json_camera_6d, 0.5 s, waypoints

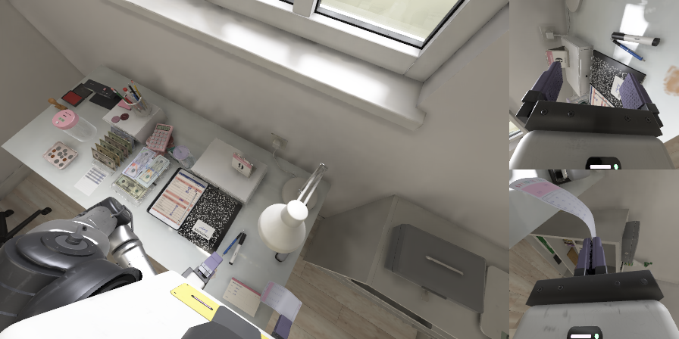R 95 485 594, 50 -59 63, 20 -63 -75, 2. L -141 320 626, 52 -38 76, -37 71 61, 94. Base. Camera 1634, 0 -36 -93
{"right": {"position": [0.095, 0.485, 0.594], "rotation": [-0.844, -0.499, 0.193, 0.201, -0.630, -0.750], "gripper": 0.002}, "left": {"position": [-0.141, 0.320, 0.626], "rotation": [0.769, 0.597, -0.230, -0.367, 0.706, 0.605], "gripper": 0.094}, "base": [0.000, 0.000, 0.000]}

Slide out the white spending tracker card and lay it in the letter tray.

{"right": {"position": [0.095, 0.486, 0.593], "rotation": [-0.844, -0.500, 0.193, 0.202, -0.631, -0.749], "gripper": 0.000}, "left": {"position": [-0.141, 0.321, 0.626], "rotation": [0.769, 0.597, -0.230, -0.367, 0.707, 0.605], "gripper": 0.094}, "base": [-0.005, -0.152, 0.004]}
